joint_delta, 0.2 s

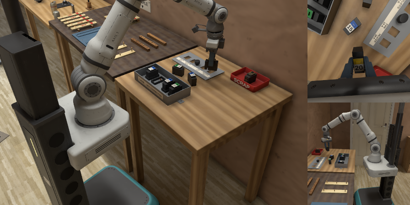R joints 20 30 92 0 58 -135, 591 -193 122, -1 0 -100, 90 43 -1, 24. Torso joints 416. Base. Camera -425 -845 790, 56 57 -60, 70 -71 -3

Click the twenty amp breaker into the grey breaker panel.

R484470551502478685476
